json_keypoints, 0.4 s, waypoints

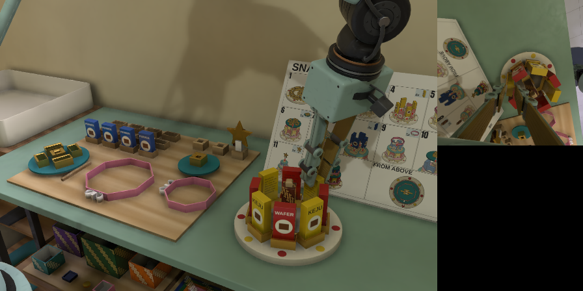R 579 -387 121, 13 22 -97, -87 50 0, 28. Camera -140 -580 551, 77 45 -45, 49 -87 -4
{"arm": {"points": [563.2, -413.7, 236.3, 600.2, -398.7, 120.6, 558.5, -374.7, 120.4]}}

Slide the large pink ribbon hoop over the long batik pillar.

{"arm": {"points": [550.2, -362.5, 293.7, 584.3, -354.3, 175.8, 540.5, -322.6, 177.8]}}
